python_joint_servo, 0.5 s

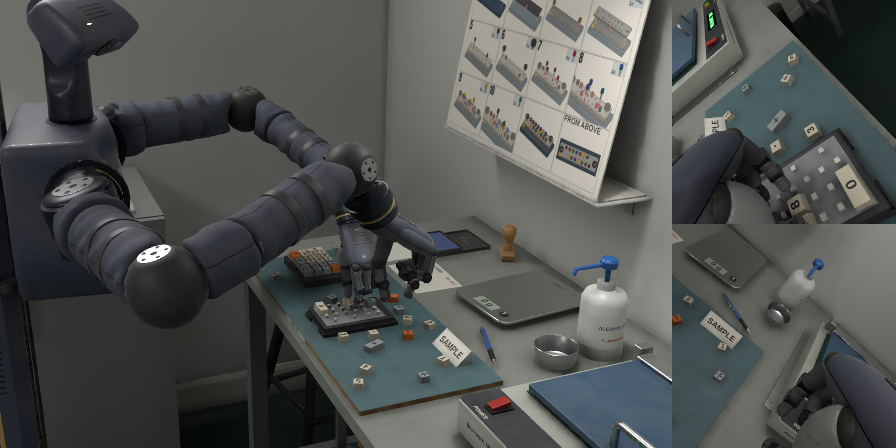R joints 105 75 -89 111 86 -73 24, 506 -344 222, -8 -1 -100, 97 21 -9, 12, tips 15 28 124, 15 66 126, 6 43 74, -10 40 66, -21 39 60. L joints 92 24 -106 89 106 -44 -22, 524 -14 55, -3 7 -100, -17 98 7, 13, tips 15 -27 124, 15 -67 125, 7 -44 74, -9 -41 66, -21 -39 59. Torso joints 577. Base. Camera 143 -1485 793, 21 91 -36, 97 -23 1
right.servo_j([1.835, 1.317, -1.562, 1.930, 1.506, -1.279, 0.424])
right.gripper.move(0.012)
right.move_thumb(0.015, 0.028, 0.124)
right.move_index(0.015, 0.066, 0.126)
right.move_middle(0.006, 0.043, 0.074)
right.move_ring(-0.010, 0.040, 0.066)
right.move_little(-0.021, 0.039, 0.060)
left.servo_j([1.613, 0.415, -1.846, 1.553, 1.849, -0.776, -0.392])
left.gripper.move(0.013)
left.move_thumb(0.015, -0.027, 0.124)
left.move_index(0.015, -0.067, 0.125)
left.move_middle(0.007, -0.044, 0.074)
left.move_ring(-0.009, -0.041, 0.066)
left.move_little(-0.021, -0.039, 0.059)
torso.move(0.577)
base.move(0.000, 0.000, 0.000)

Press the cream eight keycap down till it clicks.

right.servo_j([1.834, 1.319, -1.562, 1.930, 1.506, -1.278, 0.423])
right.gripper.move(0.011)
right.move_index(0.014, 0.065, 0.126)
right.move_middle(0.006, 0.043, 0.075)
right.move_ring(-0.010, 0.040, 0.067)
left.servo_j([1.532, 0.489, -1.783, 1.603, 1.861, -0.606, -0.479])
left.gripper.move(0.014)
left.move_ring(-0.010, -0.041, 0.066)
